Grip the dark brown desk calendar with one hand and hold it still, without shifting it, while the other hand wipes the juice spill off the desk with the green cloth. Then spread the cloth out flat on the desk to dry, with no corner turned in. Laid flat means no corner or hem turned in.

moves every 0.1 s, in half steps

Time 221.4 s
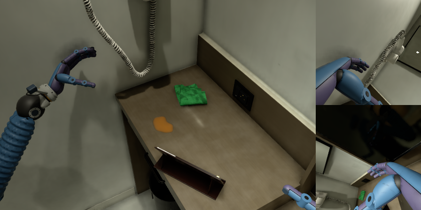C545 R565623314457495590583536542116t515473639i523611642m506611642r489611637e535733230 L440652441599487508511530405116t515527639i523389642m506389642r489389637e328744343

R496496498 L498496498
R491500509497496492500t500503501i500496500m500496500r500496500 L511498479497498508500t500497501i500504500m500504500r500504500
R481504524492488481500t500505502i500497501m500498500r500494500 L533500450493496521500t500495502i500503501m500502500r500506500e545514481
R474508531487484472500t500516505i500491502m500495500 L547500431492494529500t500484505i500509502m500505501e529504498
R471508535486484470500t500501500i500498500m500498500r500499500 L550500428492494531500t500501500i500502500m500502500r500501500e519496512
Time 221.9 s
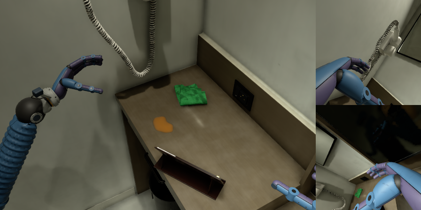C545 R561626319450508586584526547107t515483642i523604644m506607642r489606637e538731229 L448654431599503511510528404107t515516642i523396644m506393643r489394637e334746341

R469508536488482470500t500499500i500497499m500495500r500497500 L549502434490494533500t500501500i500504499m500505500r500503500e515488528
R469508536488482470500t500498499i500496499m500495500r500495500 L550504442490494533500t500501499i500504499m500507500r500505500e516478546
R469508536488484470500t500505500i500491499m500492500r500491500 L552504456492494533500t500493500i500508499m500510500r500508500e525474554
R469508536486484470500t500508500i500490500m500491500r500495500 L554506469492496533500t500492502i500510500m500510500r500510500e523462571
R469508534486482470500t500506502i500490500m500490500r500494500 L557508481492496533500t500492501i500510500m500510500r500511500e526452580
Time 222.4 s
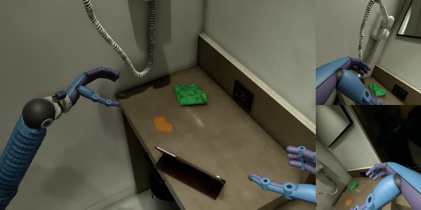C545 R553630329442533575581510558093t515486641i523594642m506596642r490598637e547724226 L462658419593533515508522403092t515514642i523406642m506406642r490405637e340740353

R469508536488482470500t500504500i500495500m500495500r500495500 L557512495490494533500t500491500i500505500m500505500r500505500e532448581
R467508536488484470500t500506500i500495500m500495500r500492500 L560512506490494533500t500489500i500505500m500505500r500505500e542444582
R467508536488484470500t500508499i500495500m500495500r500491500 L561512514492494533500t500495500i500505500m500505500r500505500e532428595
R467508536488482470500t500509501i500495500m500492500r500490500 L560516520492494533500t500496498i500505500m500505500r500509500e533422593
R467506538487482472500t500509499i500495500m500490500r500495500 L559516526490494533500t500494499i500505500m500505500r500505500e533412591
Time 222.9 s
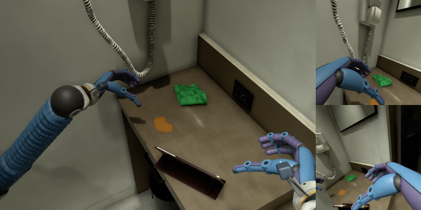C545 R545634338443554562572497569078t515493643i523586642m506587642r490586637e558712225 L477663422580558517509516402075t515504643i523414642m506414642r490414637e348724376

R465510538487484472500t500508500i500495500m500489500r500495500 L561516526490496531500t500493500i500505500m500505500r500505500e542412582
R465514538487484472500t500506500i500495500m500495500r500495500 L561514528492496531500t500492501i500505500m500506500r500505500e544406578
R463522538489484472500t500507501i500495500m500495500r500495500 L561518530490494531500t500491501i500505500m500505500r500505500e554414563
R463528540491486475500t500509501i500495500m500495500r500495500 L560518534490494531500t500495501i500505500m500506500r500505500e569428543
R460538543491488477500t500505501i500495500m500495500r500495500 L562522538492494529500t500495501i500505500m500506500r500505500e577444526
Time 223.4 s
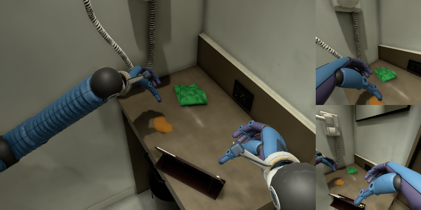C545 R536643349452575545558489581053t515508644i523577642m506574642r490577637e569698225 L494671431557581513510509401054t515492644i523423642m506424642r490423637e361701393

R458546545491488479500t500504500i500495500m500496500r500495500 L563524542492496527500t500496500i500505500m500506500r500505500e579450516
R456556547493488479500t500504500i500495500r500495500 L562524548493496523500t500496500i500505500m500504500r500504500e579452512
R453562549492490481500t500511501i500494499m500497499 L562526554495496522500t500492501i500505499m500503499r500503500e578452508
R453570550494490483500t500501500i500499500m500499500r500499500 L561532558495496522500t500480501i499512497m500507498e578450504
R453572552494490483500t500499500i501500500 L563530562495496522500t500501500i500501500m500501500e581446500
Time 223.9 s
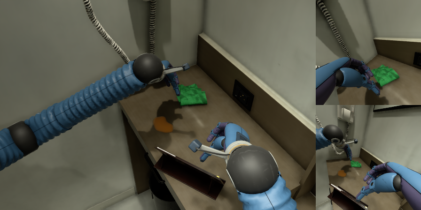C545 R526661362463586534547486587041t515514645i523570642m506570642r490572637e576688229 L511681446537593509513505401028t515477645i522435640m506433641r490429637e381688397

R451576552494490483500i500501500e503506541 L565532563495496520500i500497501m500498501e576428508
R451576552494492485500m500501500e495524552 L565534563496496518500e568400519
R461556539497494490500 L544522550496496514500e546410516
R480524518 L515506524
hold
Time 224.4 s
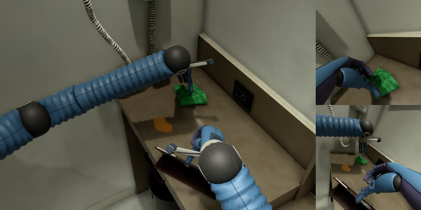C545 R518676371470591529540485590043t515512644i523571642m506571642r490572637e576690239 L522688457525597506515503401043t515488644i523429642m506429642r490429637e395669400

hold
R496494499500500500500
hold
hold
L498496500
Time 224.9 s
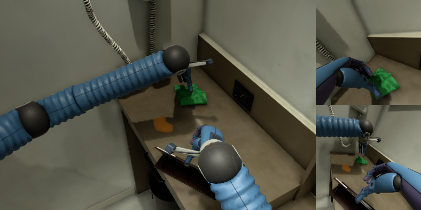C545 R518676371470591529540485590043t515512644i523571642m506571642r490572637e576690239 L522688457525597507515503401043t515488644i523429642m506429642r490429637e394669400

hold
hold
hold
R496502499
R493524505 L500508500e504488502
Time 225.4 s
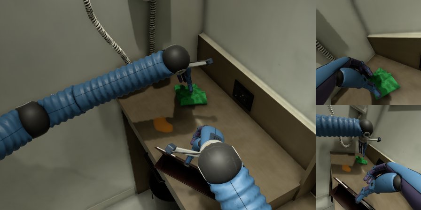C545 R518677371470591529540485590043t515512644i523571642m506571642r490572637e575690239 L522688457525597507515503401043t515488644i523429642m506429642r490429637e394669400

R489548511 L502518502e499478508
R489556511r500499500 L501524504e499476510
R489550509 L502526502e501478506
R491536505 L502524502e506488501
R492526501 L502522502e506488501
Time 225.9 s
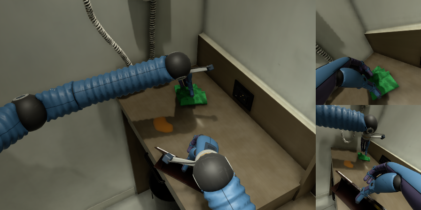C545 R516690373470591529540485590044t515512644i523571642m506571642r490571637e571697237 L523695459525597507515503401043t515488644i523429642m506429642r490429637e393664403

R494526501 L502526502e506486503
R494522503 L502522502e508490499
R496512501 L500510502
hold
hold
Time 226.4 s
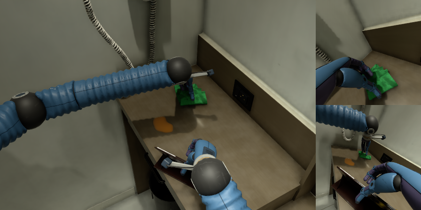C545 R515694374470591529540485590044t515512644i523571642m506571642r490571637e569700235 L523700459525597507515503401043t515488644i523429642m506429642r490429637e392662403

Rt499499499i500499500m500498500r500498500
Ri500496500m500495500r500495500
hold
Rt500499500i500496500m500495500r500495500 L498496498
Ri500496500m500495500r500495500
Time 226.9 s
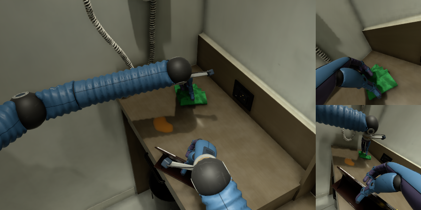C545 R515694374470591529540485590038t515512644i523566642m506565642r490565637e569700235 L524700459525597507515503401043t515488644i523429642m506429642r490429637e392662403

Ri500496500m500495500r500495500
Ri500496500m500495500r500495500
Ri500496500m500495500r500495500
Ri500496500m500495500r500495500
Ri500496500m500495500r500495500
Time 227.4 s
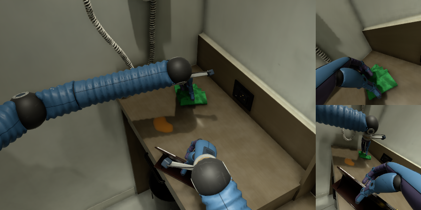C545 R515694374470591529540485590032t515511644i523559642m506557642r490557637e569700235 L524700459525597507515503401043t515488644i523429642m506429642r490429637e392662403

Ri500496500m500495500r500495500
Ri500496500m500495500r500495500
Ri500496500m500500499r500495500
Ri500496500m500501499r500495500
Ri500496500r500495500
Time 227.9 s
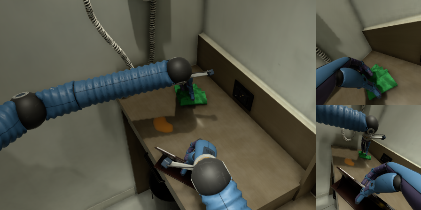C545 R515694374470591529540485590029t515511644i523554642m506555642r490550638e569700235 L524700459525597507515503401043t515488644i523429642m506429642r490429637e392662403

Rt500504501i500499500m500498500r500499499
Rt500507501i499499499m500497500
Rr500501499
Ri500498499r500499500
Rt499502500
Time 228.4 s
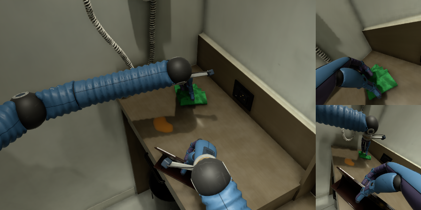C545 R515694374470591529540485590025t515513645i523554642m506554642r490550638e569700235 L524700459525597507515503401043t515488644i523429642m506429642r490429637e392662403

hold
Rm500498499r500498499
Ri499499499
R496496499
R494494499 L494494497
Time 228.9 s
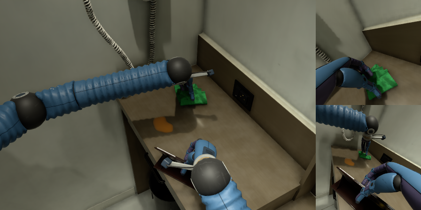C545 R515694374470591529540485590026t515513645i523554641m506553642r489550638e569700235 L524700459525597507515503401043t515488644i523429642m506429642r490429637e392662403

hold
hold
hold
L500516498
L500538498
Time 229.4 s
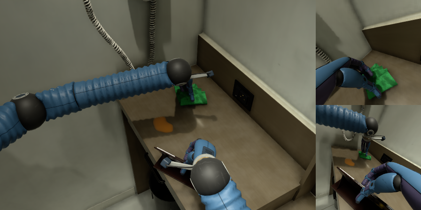C545 R515694374470591529540485590025t515513645i522553641m506553642r489550638e569700236 L524702459525597507515503401043t515488644i523429642m506429642r490429637e392663403

L498544498
L498532500
Rt500503500 L498516500
hold
hold
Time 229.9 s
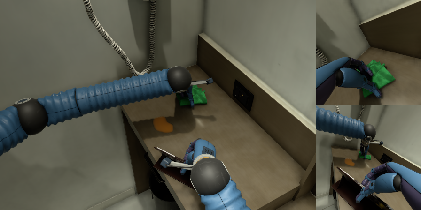C545 R515694374470591529540485590025t515513645i522553641m506553642r489550638e569700236 L524709459525597507515503401043t515488644i523429642m506429642r490429637e392667402

Rt500502500 L498498498t500497500i500503500m500503500r500503500
Lt500496501i500502500m500502500r500506500
Lt500482501i499509498m500505498
Lt500499500i500501500m500501500r500501500
Lt500492500i500505499m500503500r500502500
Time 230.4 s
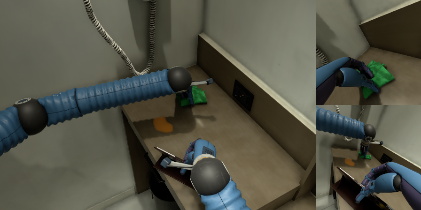C545 R515694374470591529540485590025t515513644i522553641m506553642r489550638e569700236 L524709459525597507515503401030t515479645i522435641m506433641r490433637e393667402

Lt501483499i500510498m500507499r500505500
Lt501468497i499517495m500510497r500506500
Lt501474497i499514496m500510498r500507500
Li498513497m500510499r500508500
Lt500492499i499510499m500508500r500508500
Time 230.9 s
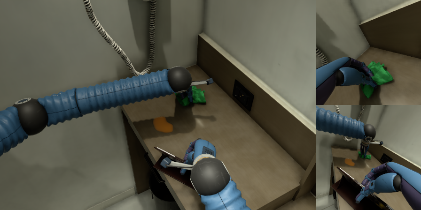C545 R515694374470591529540485590025t515513644i522553641m506553642r489550638e569700236 L524709459525597507515503401006t515464645i522444641m506442641r490444637e393667402

Lr500506500
Lt500493499i499507498r500504500
Lt501480497i498512496m500508498r500503500
Lt502466493i497518492m499511496
Lt503459490i497521490m499512495r500502500
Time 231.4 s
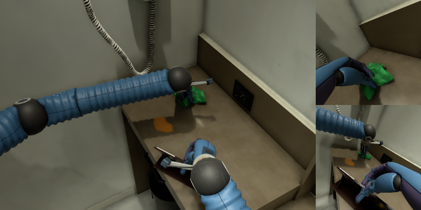C545 R515694374470591529540485590025t515513644i522553641m506553642r489550638e569700236 L524709459525597507515503401005t515466645i522446641m506446641r490449638e393667402

Lt504457489i497522490m500512495r500502500
Lt504457489m500513495r500503500
Lt504456488i494522489m500514494r500503500
Li492521490m499515494r500503500
Lt504456488i492522490
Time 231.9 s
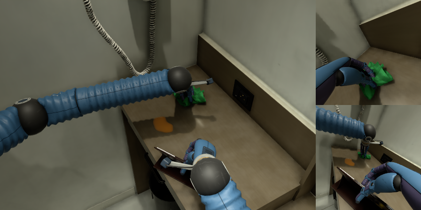C545 R515694374470591529540485590025t515513644i522553641m506553642r489550638e569700236 L524709459525597507515503401002t515465644i527449641m506446642r490451638e393667402

Lr500503499
Lt504455488m499516494
Li493523489
hold
Rt500503500 Li492522489r500502500
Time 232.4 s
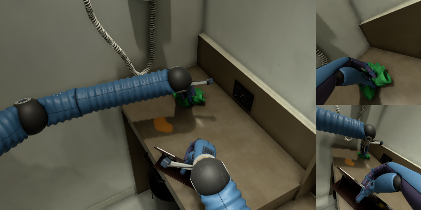C545 R515694374470591529540485590025t515513644i522553641m506553642r489550638e569700236 L524709459525597507515503401000t513464644i529453641m505446642r490453638e393667402

Rt500505501i500498500m500497499 Lt506454487i489518491m501517493r500503500
Li490519490
Li494522488
Rr500498499 Lr501508496
Rt500504500
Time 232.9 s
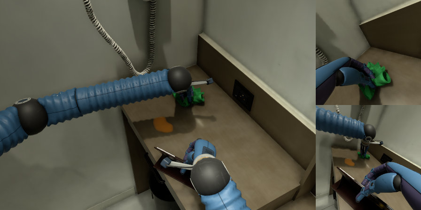C545 R515694374470591529540485590023t515514645i523552641m506553642r489550638e569700236 L524709459525597507515503401000t511464644i524451642m506446643r490454638e393667402

hold
hold
Le512522487
Le520550472
Le527570459
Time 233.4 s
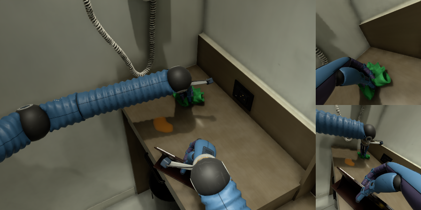C545 R515694374470591529540485590023t515514645i523552641m506553642r489550638e569700236 L524708459525597507515503401001t511464644i523451642m506446643r490455638e394672400

Le532570454
L498500498e535568450
L498498498e539562447
Le542558443
Le544552441
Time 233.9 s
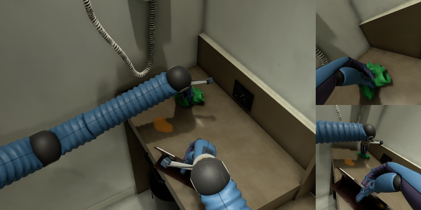C545 R515694374470591529540485590023t515514645i523552641m506553642r489550638e569700236 L524708459525597506515503401001t511464644i523451642m506446643r490455638e401689387

Le546546437
Le549540436
Le553534434
Rt499504500i500498500m500497499 Le555530434
Le543518449
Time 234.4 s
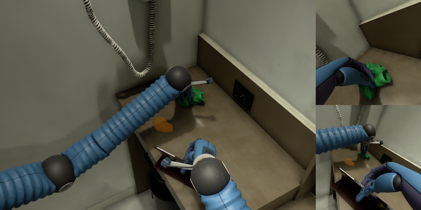C545 R515694374470591529540485590022t515515645i523552642m506553642r489550638e569700236 L524708459525596506515503401001t511464644i523451642m506446643r490455638e413700371

hold
hold
Rt499504500
L496498499
hold
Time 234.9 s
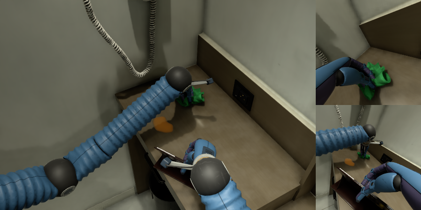C545 R515694374470591529540485590022t515515645i523552642m506553642r489550638e569700236 L524708459525597507515503401001t511464644i523451642m506446643r490455638e415701368

hold
hold
hold
hold
L475488477e472514511
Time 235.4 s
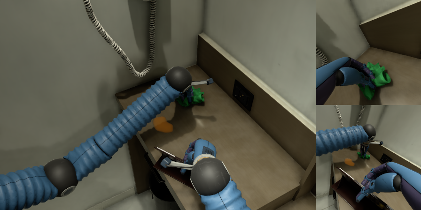C545 R515694374470591529540485590022t515515645i523552642m506553642r489550638e569700236 L523708458525597507515503401001t511464644i523451642m506446643r490455638e415701368

L452480452500502500500e436530524
L439484440500510500500e413534535
L441490438500518500500e404526540
L441496438498522500500e400518544
L441498438498524500500e399508546
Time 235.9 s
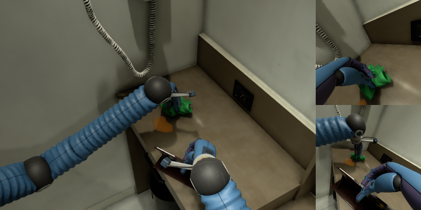C545 R515693374470591529540485590022t515515645i523551642m506553642r489550638e569700236 L510706444526596506505505400001t511464644i523451642m506446643r490456637e392709377

L443500438498522500500e407506536
L449500441496520499500e429514517
L459504444496516499500
L470508450
L483510460498504500500
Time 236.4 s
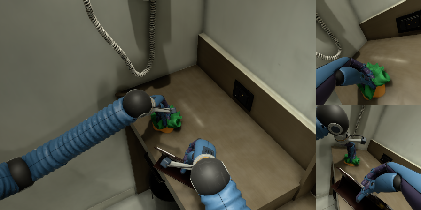C545 R515693374470591529540485590022t515515645i523552642m506553642r489550638e569700236 L499708428527596501490504401001t511464644i523450642m506446643r490456637e374715380

Ri499498499 L493508475
L494506503
L490504529
Ri500498499 L477504537
L464504528e472498511
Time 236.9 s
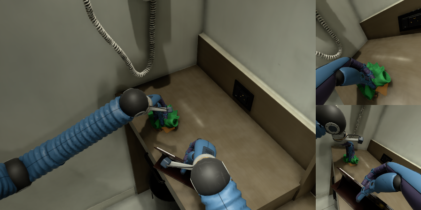C545 R515694374470591529540485590022t515515645i522551641m506553642r489550638e569700236 L495709431527596501489504401001t511464644i523451642m506446643r490457637e372715380

L464504501
L471504476
L489504458
L508504453
L526504457
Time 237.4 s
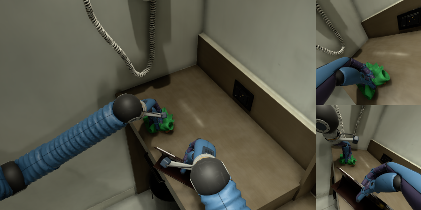C545 R515693374470591529540485590022t515515645i523551641m506553642r489550638e569700236 L493709424527596501490504401001t511464644i523451642m506446643r490456637e368718379

L536504468
L540504489
L537502511
L524502531e521480511
L509502543
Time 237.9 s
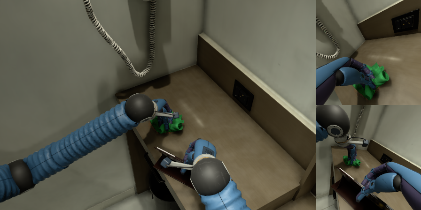C545 R515693374470591529540485590022t515515645i523551641m506553642r489550638e569700236 L501709426526597501489504401001t511464644i523451642m506446643r490457637e375715379

L490504549
L476504547
L466502542500500500500
L459504533
L454504514
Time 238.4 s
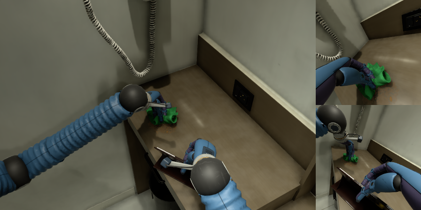C545 R515693374470591529540485590022t515515645i523551641m506553642r489550638e569700236 L494709436526596501489504401001t511464644i523451642m506446643r490457637e371714381

L454502496
L465504475e472514494
L479504463
L489504472
L496504487
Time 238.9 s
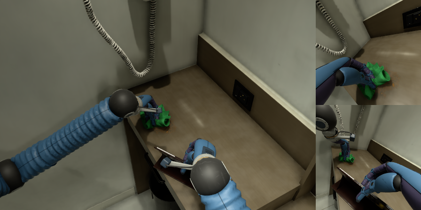C545 R515693374470591529540485590022t515515645i523551641m506553642r489550638e569700236 L488709430526596501489504401001t511464644i523451642m506446643r490456637e364717380

hold
hold
L505504476
L512504457
L520502452
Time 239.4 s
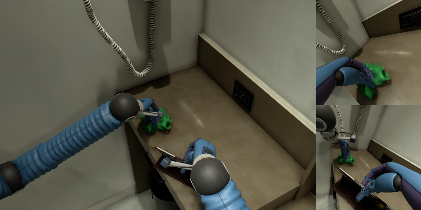C545 R515693374470591529540485590022t515515645i523551641m506553642r489550638e569700236 L490709425526596501489504401001t511464644i523451642m506446643r490456637e366718379

L528504457
L537504466
Rt501504500 L543502477e539494495
L543504497
L536504519
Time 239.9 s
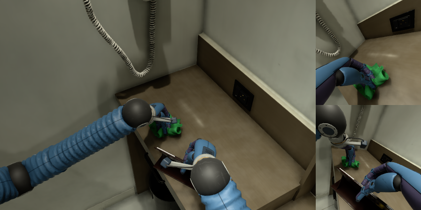C545 R515693374470591529540485590022t516515645i523551641m506553642r489550638e569700236 L500709420526597501489504401001t511464644i523451642m506446643r490457637e374717377

Rt499505500m500495498 L521502537
Rt499506500i499497499 L508502547
Rt499507501i499496499 L492502549
Rt499509501i499495499m499494498r501497499 L480504548
L470504545e476492515
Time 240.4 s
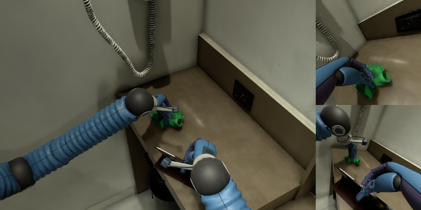C545 R515693374470591529540485590019t515517645i522551642m506552642r490550638e569700236 L500709432526597500489503401001t511464644i523451642m506446643r490457637e375714380

L463502540
L454504526
L455504508
L459502489
L467504472
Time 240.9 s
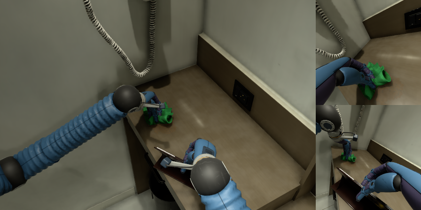C545 R515693374470591529541485590019t515516645i522550642m505551642r490549638e569700236 L490709434527596501489504401001t511464644i523451642m506446643r490457637e367715382

R498498498 L481504457
L496504451
L511504449
L522504450e522506489
L532504458
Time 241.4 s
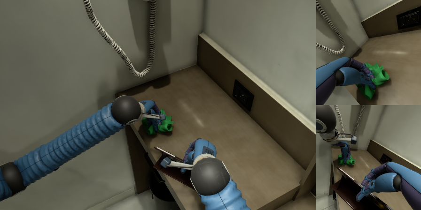C545 R515693374470591529540485590019t515517645i522550642m505551642r490549638e569700236 L492709423526596501490504401001t511464644i523451642m506446643r490456637e367718378

R496498499 L538502469
L544502485
L546502506
L543500530
L538498549e534472514
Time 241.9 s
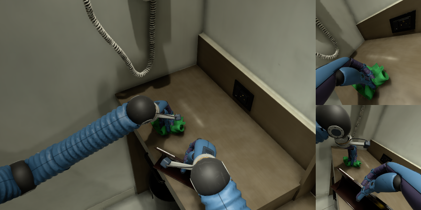C545 R515693374470591529541485590019t515517645i522550642m505551642r490549638e569700236 L503709424526597501489503401001t511464644i523451642m506446643r490457637e377716378

L537498559e534468518
L537496561e534466516
L537496559
R498498498t498509500 L537492559e529452528
L535494561e521440539
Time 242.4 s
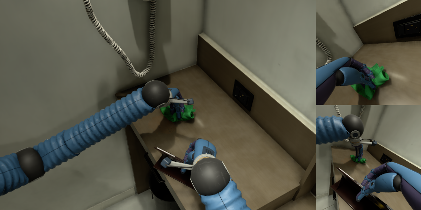C545 R515693374470591529540485590019t515516645i522550642m505551642r490549638e569700236 L513708440526597500489503401001t511464644i523451642m506446643r490457637e385706383

L531492556e517438540
Rt499509500 L518494535e513460524
L505494511
Rr500498499
L498496500
